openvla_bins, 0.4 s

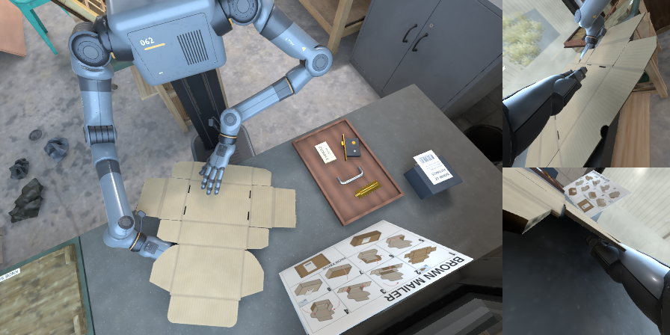R -280 316 890, 33 47 82, 86 20 -47, 28, tips 58 103 74, 33 143 96, 6 152 102, -22 144 97. L -118 20 918, 5 62 78, 42 -73 55, 28, tips 59 -103 74, 33 -142 97, 6 -153 102, -22 -143 98. Base. Camera 1690, -7 -38 -92

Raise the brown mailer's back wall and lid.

128 128 128 128 128 128 77 128 128 128 128 128 128 128 128 128 128 128 128 120 156 172 128 128 128 75 128 128 128 128 128 128 128 128 128 128 128 128 128 128 128
